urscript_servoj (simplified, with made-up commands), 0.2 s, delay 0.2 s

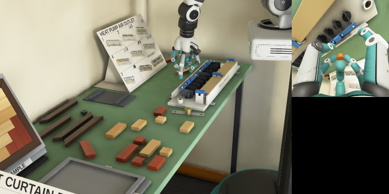R joints -10 20 137 -28 21 55, 429 23 121, 10 -15 -98, 94 -32 14, 33, tips 0 -35 147, 76 -24 147, 10 15 148, 12 -17 93, -17 -6 147. Torso joints 741. Base. Camera 259 1653 688, 19 -90 -40, -98 -19 -3
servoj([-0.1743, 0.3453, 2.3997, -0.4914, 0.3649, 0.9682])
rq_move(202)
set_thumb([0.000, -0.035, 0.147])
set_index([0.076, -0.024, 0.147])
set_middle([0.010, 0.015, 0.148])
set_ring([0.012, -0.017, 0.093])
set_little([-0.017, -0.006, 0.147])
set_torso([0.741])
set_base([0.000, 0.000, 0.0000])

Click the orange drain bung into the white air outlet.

servoj([-0.4328, 0.4297, 2.3304, -0.4643, 0.3902, 1.2003])
rq_move(226)
set_index([0.076, -0.025, 0.148])
set_middle([0.003, 0.009, 0.144])
set_ring([0.013, -0.016, 0.093])
set_little([-0.009, -0.001, 0.143])
set_base([0.000, 0.000, 0.0001])
